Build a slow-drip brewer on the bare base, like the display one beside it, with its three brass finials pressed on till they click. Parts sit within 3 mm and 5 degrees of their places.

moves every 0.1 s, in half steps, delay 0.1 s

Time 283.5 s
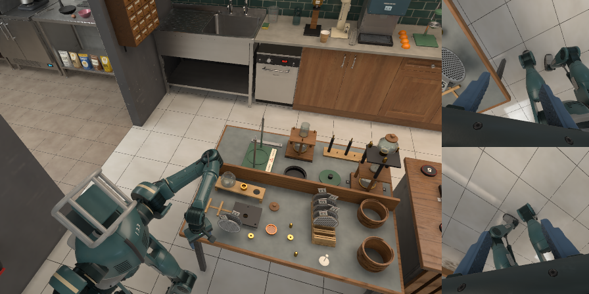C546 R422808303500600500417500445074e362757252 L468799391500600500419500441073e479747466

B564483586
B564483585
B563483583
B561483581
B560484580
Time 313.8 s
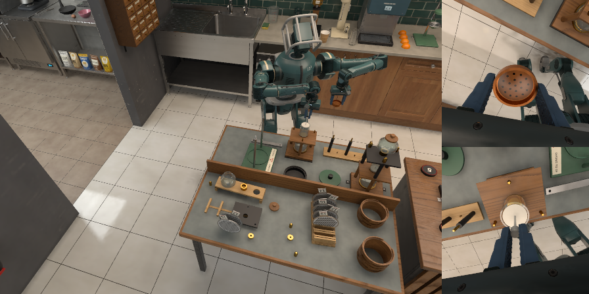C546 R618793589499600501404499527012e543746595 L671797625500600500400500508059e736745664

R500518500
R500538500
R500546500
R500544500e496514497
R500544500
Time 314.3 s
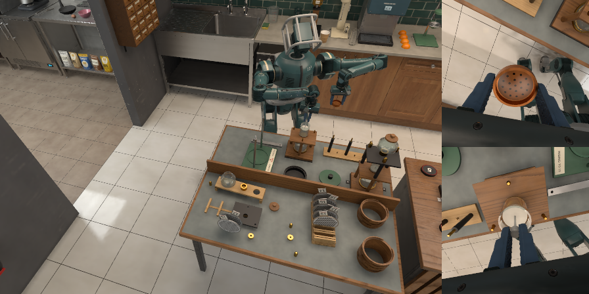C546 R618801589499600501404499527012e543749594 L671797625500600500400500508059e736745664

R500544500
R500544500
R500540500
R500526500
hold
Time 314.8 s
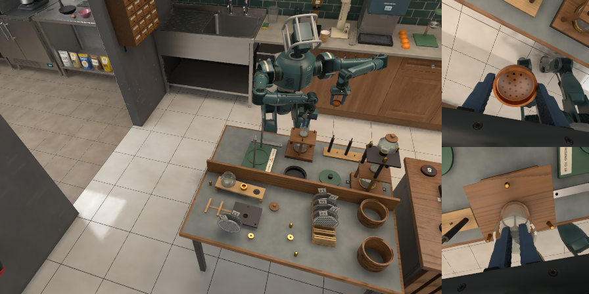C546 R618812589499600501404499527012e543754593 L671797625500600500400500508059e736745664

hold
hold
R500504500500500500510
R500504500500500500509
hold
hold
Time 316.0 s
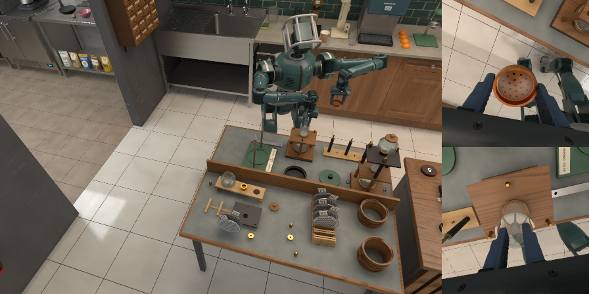C546 R618807589499600501404499527021e543753593 L671797625500600500400500508059e736745664

R448460485 L440502457500506500500
R425504477e432502517 L422504446500508500500
R411536472 L413504440500510500500
R408546470 L411504438500510502500e425482418
R410548470 L413504438500510502500
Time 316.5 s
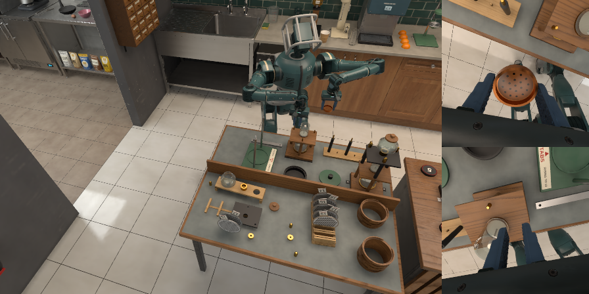C546 R600804583500600501404499527021e528751597 L652798612501600501401500515059e724741644

R409546472 L413506438498510502500
R409546472 L413506438498508500500
R410544470498500500500 L413504438500508500500
R413542473 L417504441500510502500e415502455
R421538476 L424504446498510502500
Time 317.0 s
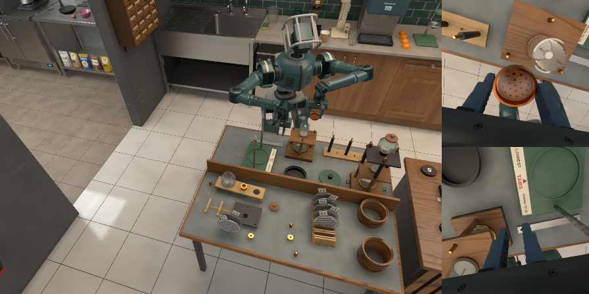C546 R575817575500600500404500527021e509760607 L629800596500600501403500523059e701741626

R437530479 L439502457498506500500
R454522486e478500521 L457500468500504500500
R475512492e488496512 L477500480
R490504496
L500498498
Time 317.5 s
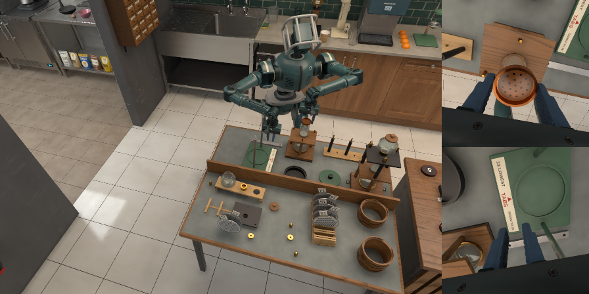C546 R562823571500600500404500527021e500762614 L616801587500600501404500528059e685742619

L500498500
hold
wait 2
L503510507
L506520511
L506522511
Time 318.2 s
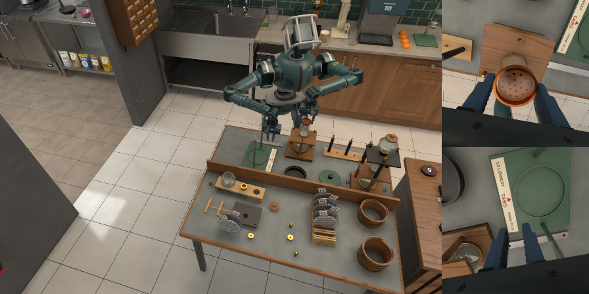C546 R562823571500600500404500527021e500762614 L616802588500600500404500528059e686743619

L505516509
hold
hold
L500500502
hold
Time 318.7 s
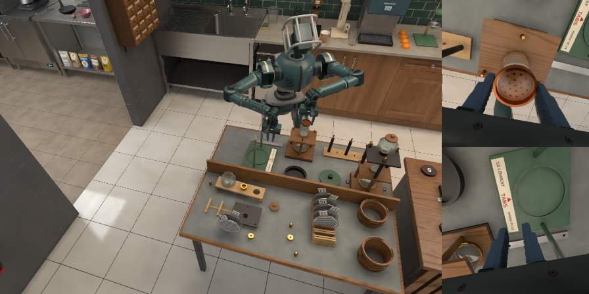C546 R562823571500600500404500527021e500762614 L617805589500600500404500528059e687744619

hold
hold
L500504500
L500512500
L500516500
L500516500
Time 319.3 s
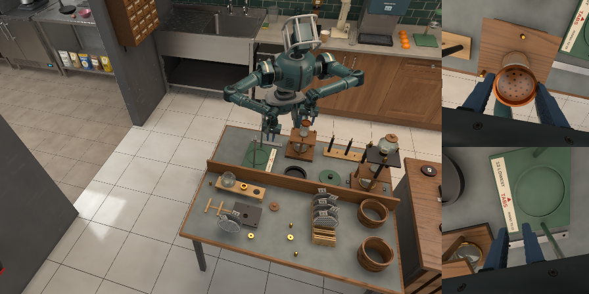C546 R562823571500600500404500527021e500762614 L617807590500600500404500528059e687745619

hold
hold
hold
L500504500500500500516
hold
hold
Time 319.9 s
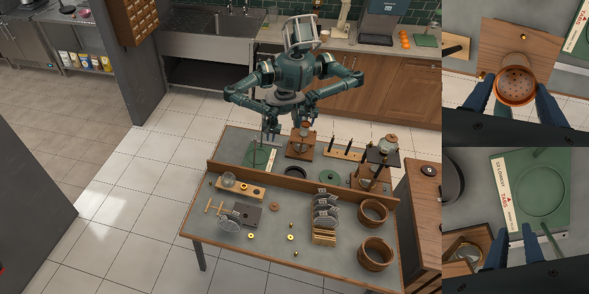C546 R562823571500600500404500527021e500762614 L617809590500600500404500528063e686746619

hold
hold
hold
L500484498
L500454498e499472506
R515498496 L515438496500498502497
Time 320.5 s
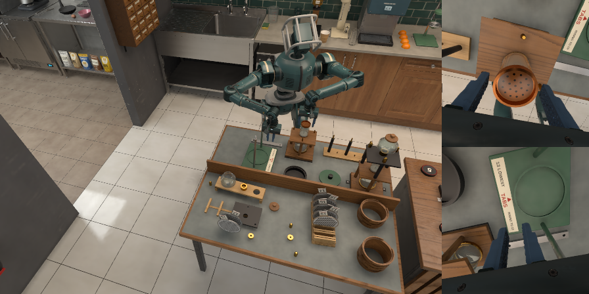C546 R562823571500600500404500527021e500762614 L617808589500600500404500528075e687746619

R542496491500498500500 L544446491500492500500
R570496484500496500504 L576474485500484500497
R591494479500496500500 L595504480500480500500
R601492479500494500503 L603524479500478500497
R603492477500494500500 L605530478500478500500
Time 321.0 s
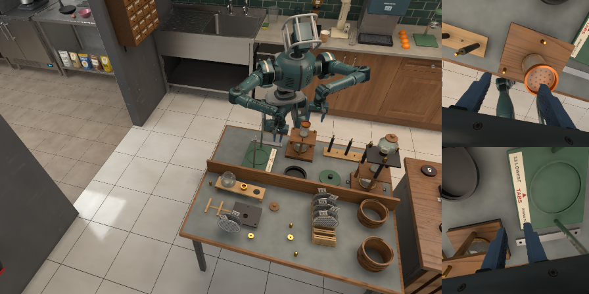C546 R576822568500600500403500525025e510761605 L631798586500600500402500518069e697741624

R603492479500494500500 L605530478500478500496e561514533
R604492484 L603530479500478498500
R603492490498494498504 L603528477500478498497
R604492498498494498500e589494479 L605530478500478500500
R605492506500494500503e596490484 L605530478500478500496
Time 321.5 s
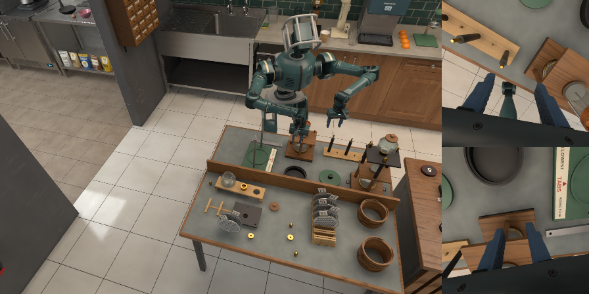C546 R604820564500600500402500520031e535761594 L660806580500600500400500497059e714746633

R605492512500494500500 L605530478500478500500
R602492520498494500500 L603528477500478500496
R599494527498494500500 L603528477500478498500
R598492533500494500504 L603530479500478498497e519514518
R597492539500494498500 L605530480500480500500e516510515
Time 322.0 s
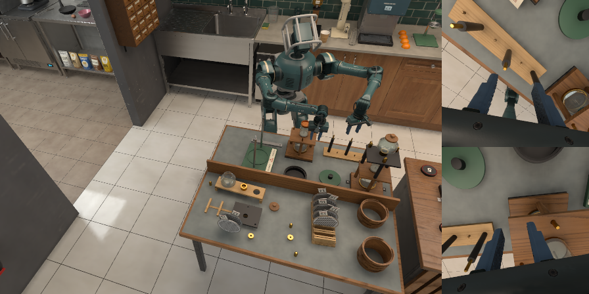C546 R632818568500600500401500515034e561760592 L688814574500600500403500476051e724753640

R596494543500494498503 L601528479498480500497e512516510
R596494545500494500500 L591524481498480498500
R588498540 L574520484500484498500
R575508533498496500500 L553514489500490500500
R551520523498496498500e547504522 L530508493500494500500
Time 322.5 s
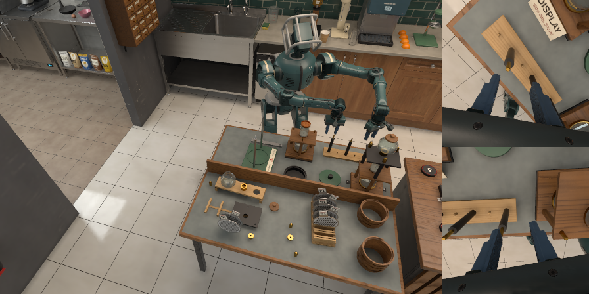C546 R658817579499600500400499510041e585761598 L714822568500600500409500459045e727757642

R522526512500496498500e521508510 L513504496
R506522503500498500503
R500512500
hold
hold
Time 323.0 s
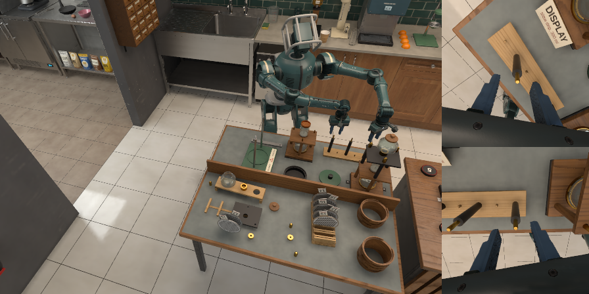C546 R665822583500600500400500507044e592763601 L718823567500600500410500456045e726758642

hold
hold
L494518501
L489540502498498500500
L492552501
L498554500
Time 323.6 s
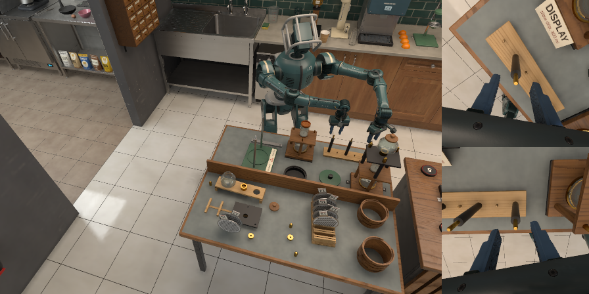C546 R665822583500600500400500507044e592763601 L717827568500600500410500456045e726760642

L500554500
L502554500
L500552500
L500548500
L500528500
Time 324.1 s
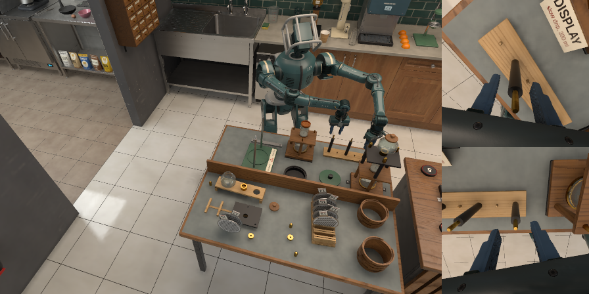C546 R665822582500600500400500507044e592763601 L716841568500600500410500456045e725766640

hold
hold
L500500500500500500460
L500500500500500500460
L500500500500500500460
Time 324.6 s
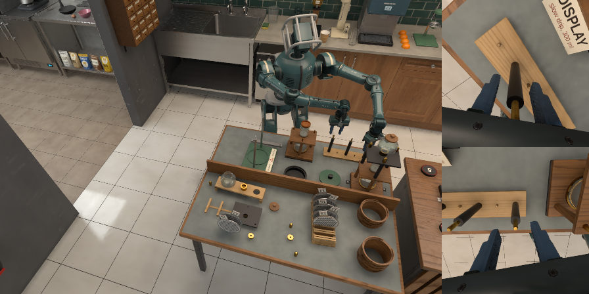C546 R665822582500600500400500507044e592763601 L717845568500600499410500456040e725768640

L500500500500500500464
hold
L500500500
hold
hold
R501520506
